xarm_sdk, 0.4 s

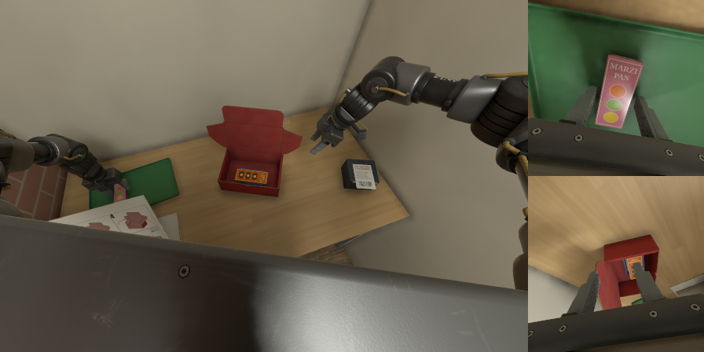R 581 -107 1009, 0 38 -93, -100 0 0, 50. L 393 666 807, 0 0 -100, 46 -89 0, 57. Base. Head 8 60. Camera 116 9 1564, 49 7 -87, 14 -99 0
right.set_servo_cartesian([580.9, -106.8, 1009.4, -179.9, 22.1, -90.2])
right.set_gripper_position(389)
left.set_servo_cartesian([393.2, 666.0, 807.4, -179.9, 0.1, 27.4])
left.set_gripper_position(442)
base.move(0.0, 0.0, 0.0)
head.move(7.8, 60.3)

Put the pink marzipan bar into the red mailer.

left.set_servo_cartesian([393.8, 665.9, 798.3, -179.9, 0.1, 27.4])
